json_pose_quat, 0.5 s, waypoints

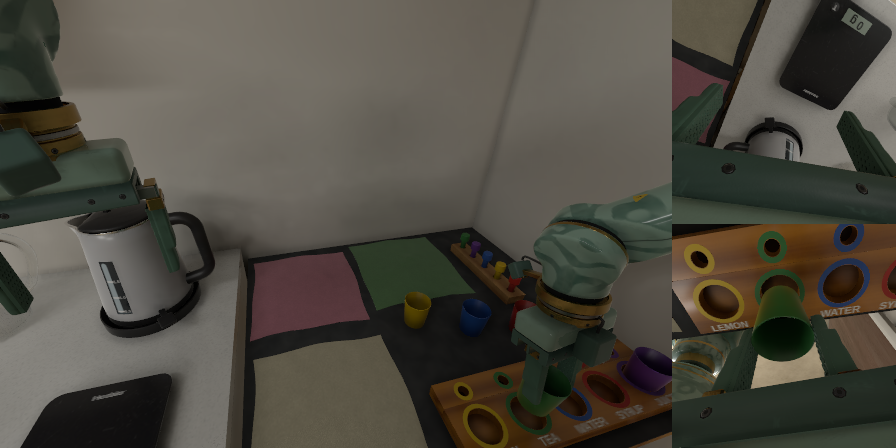R 224 -406 979, -19 3 -98, -16 -99 0, 50. L 453 57 1183, 0 0 -100, 0 100 0, 110. Base. Head -28 30. Camera 160 -43 1363, 76 -41 -50, -47 -88 0
{"right": {"position": [0.224, -0.406, 0.979], "rotation": [0.009, -0.992, 0.077, 0.097], "gripper": 0.050}, "left": {"position": [0.453, 0.057, 1.183], "rotation": [0.000, -0.001, 1.000, 0.000], "gripper": 0.110}, "base": [0.000, 0.000, 0.000], "head": [-0.488, 0.523]}

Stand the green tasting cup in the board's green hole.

{"right": {"position": [0.220, -0.404, 0.967], "gripper": 0.047}, "left": {"position": [0.453, 0.058, 1.183], "rotation": [-0.001, -0.001, 1.000, -0.001]}}
